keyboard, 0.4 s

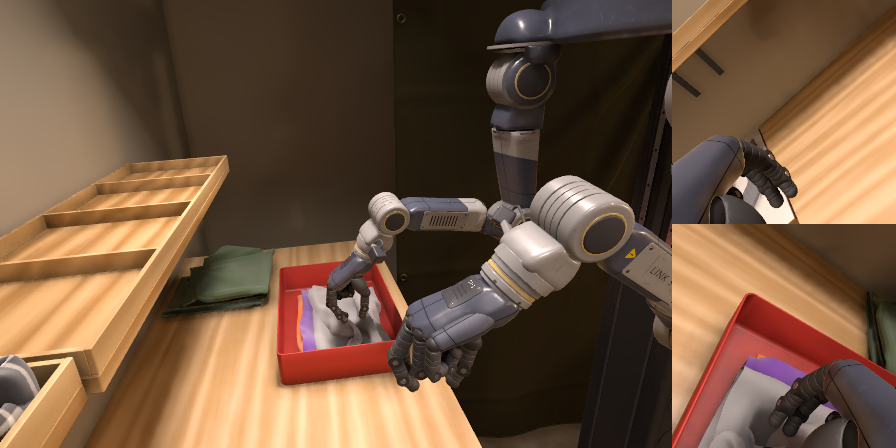R 4 494 760, 15 99 -2, -98 15 11, 22, tips 15 28 124, 23 65 126, 6 65 125, -10 40 66, -21 39 59. L 91 344 391, -11 99 0, 99 11 0, 32, tips 15 -23 124, 24 -70 125, 6 -70 125, -10 -41 66, -21 -39 59. Base. Camera 596, -2 35 94, 100 6 0

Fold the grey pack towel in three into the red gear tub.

R> a3 r2 l1
